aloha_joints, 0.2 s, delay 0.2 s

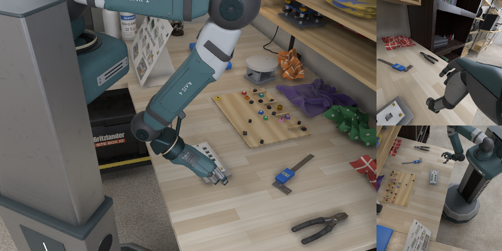R joints 78 83 134 -85 47, 165 -311 118, 50 -22 -84, -39 -92 1, 44, tips 15 6 121, 15 87 121, 7 44 74. Torso joints 860. Base. Camera -462 -500 761, 74 31 -59, 40 -92 2
[1.353, 1.442, 2.337, -1.484, 0.812, 0.46, 0.015, 0.006, 0.121, 0.015, 0.087, 0.121, 0.007, 0.044, 0.074, 0.860, 0.000, 0.000, 0.000]

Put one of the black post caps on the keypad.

[1.355, 1.442, 2.338, -1.485, 0.811, 0.46, 0.014, 0.007, 0.120, 0.015, 0.087, 0.121, 0.007, 0.044, 0.074, 0.860, 0.071, -0.006, -0.168]
